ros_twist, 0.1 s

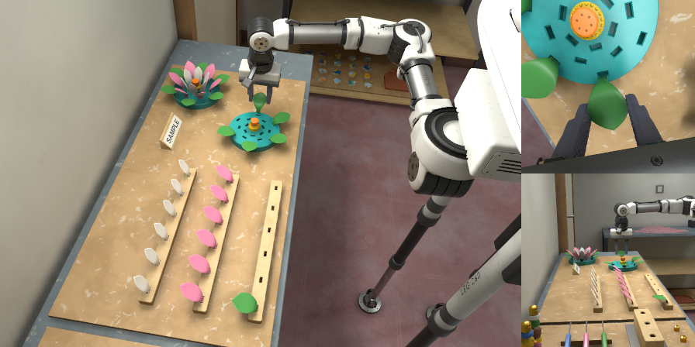R 656 -346 874, -1 -11 -99, 100 -1 -1, 41. Base. Camera 534 580 1652, 7 -63 -77, -99 -16 4

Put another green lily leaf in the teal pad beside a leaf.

twist: {linear: {x: 0.000, y: 0.000, z: -0.005}, angular: {x: 0.00, y: 0.00, z: -0.04}}
gripper: {position: 0.038}
cmd_vel: {linear: {x: 0.000, y: 0.000}, angular: {z: 0.00}}
